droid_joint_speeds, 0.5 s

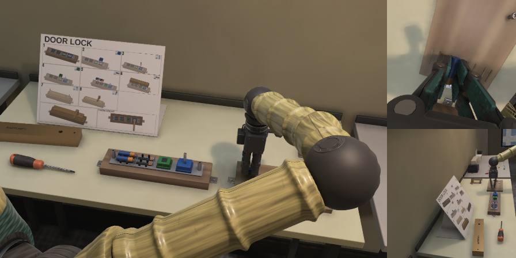R joints 146 55 20 105 -66 -66 106, 687 -479 52, 1 -1 -100, -98 -18 0, 13. Torso joints 519. Base. Camera -261 -536 910, 76 19 -62, 28 -96 5

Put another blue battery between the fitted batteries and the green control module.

[-0.04, -0.02, 0.26, 0.16, -0.03, -0.12, -1.07, 0.92, 0.001, 0.000, 0.000, 0.000]
